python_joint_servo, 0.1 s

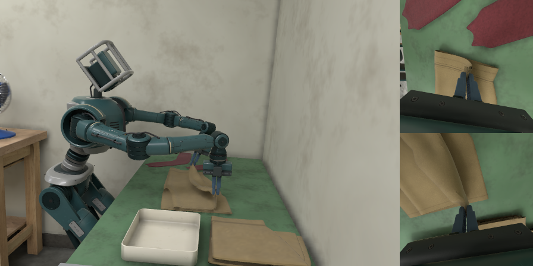R joints 84 33 -76 56 -100 95 -68, 607 -292 86, 2 0 -100, 100 0 2, 5. L joints 82 25 -83 72 97 -104 -42, 492 135 62, -32 -1 -95, 95 -1 -32, 5. Torso joints 296. Base. Camera 559 -1478 551, -3 98 -20, 100 4 7
right.servo_j([1.465, 0.583, -1.332, 0.979, -1.751, 1.654, -1.195])
right.gripper.move(0.005)
left.servo_j([1.437, 0.432, -1.451, 1.250, 1.685, -1.809, -0.734])
left.gripper.move(0.005)
torso.move(0.296)
base.move(0.000, 0.000, 0.000)

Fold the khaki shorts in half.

right.servo_j([1.509, 0.661, -1.309, 1.132, -1.726, 1.722, -1.121])
right.gripper.move(0.003)
left.servo_j([1.461, 0.477, -1.431, 1.361, 1.693, -1.818, -0.665])
left.gripper.move(0.003)
